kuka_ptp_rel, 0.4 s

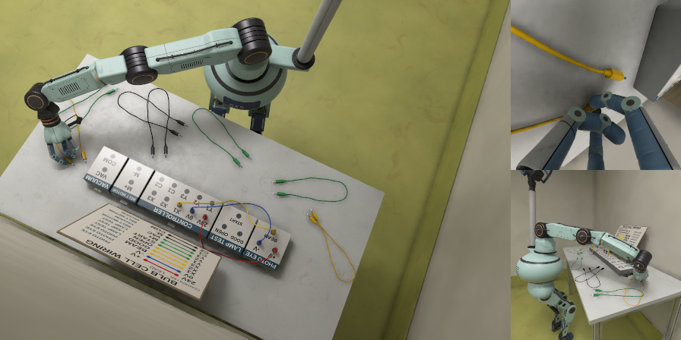R joints 68 84 24 47 78 -107, 364 -598 10, 55 27 -79, 72 32 61, 18, tips 0 28 101, 4 -4 137, -15 9 147. Torso joints 269. Base. Camera 818 -43 1531, -31 8 -95, -9 99 11

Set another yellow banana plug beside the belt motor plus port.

PTP_REL {A1 0.21, A2 -3.51, A3 3.90, A4 0.02, A5 -0.12, A6 -0.43}
GRIP(3.3)
